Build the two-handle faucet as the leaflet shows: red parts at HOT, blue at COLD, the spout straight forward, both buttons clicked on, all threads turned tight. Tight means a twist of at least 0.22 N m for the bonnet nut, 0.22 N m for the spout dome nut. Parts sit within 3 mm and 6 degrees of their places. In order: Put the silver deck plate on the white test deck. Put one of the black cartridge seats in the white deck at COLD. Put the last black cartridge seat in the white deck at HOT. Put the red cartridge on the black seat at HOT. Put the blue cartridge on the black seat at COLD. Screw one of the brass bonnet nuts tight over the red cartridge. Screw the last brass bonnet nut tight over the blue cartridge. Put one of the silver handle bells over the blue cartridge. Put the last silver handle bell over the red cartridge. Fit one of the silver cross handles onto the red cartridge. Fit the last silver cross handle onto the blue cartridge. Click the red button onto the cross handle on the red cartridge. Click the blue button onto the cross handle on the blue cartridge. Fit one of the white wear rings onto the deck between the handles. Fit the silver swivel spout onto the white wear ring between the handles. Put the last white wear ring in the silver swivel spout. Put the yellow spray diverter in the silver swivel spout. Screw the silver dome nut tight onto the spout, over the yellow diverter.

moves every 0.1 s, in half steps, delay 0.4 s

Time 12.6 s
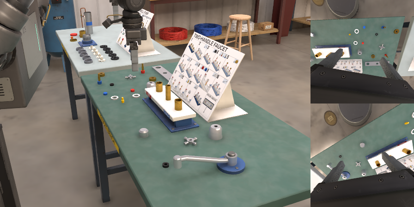C526 R477598528500600500491500600110e446495478 L454579631500600500491500600110e393500647

hold
R500496500 L500494500
R500484500e500484500 L500482500e500484500
R499466499e500466500 L499468499e500466500
R499452499e499454499 L499454499e500454500
R499446499e496452498 L499446499e499452496
R500448500e496454498 L500446500e499452496
R500458500e500460500 L500458500e500458500
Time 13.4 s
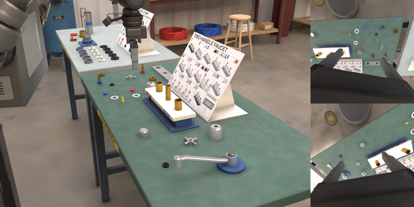C526 R477595528500600500491500600110e446494478 L454576631500600500491500600110e393499647

R500460500e501460499 L500462500e501460501
R500462500e501460501 L500462500e501460501
R500462500e501460501 L500460500e500460500
R499462499e501460501 L499462499e501460501
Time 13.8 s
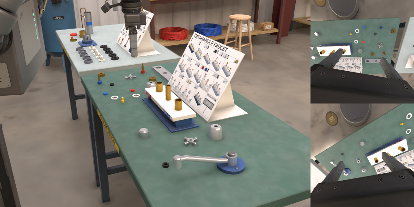C526 R477584528500600500491500600110e445484477 L454565631500600500491500600110e393488646

R499470499e506464503 L499472499e503466506
L500488500
hold
hold
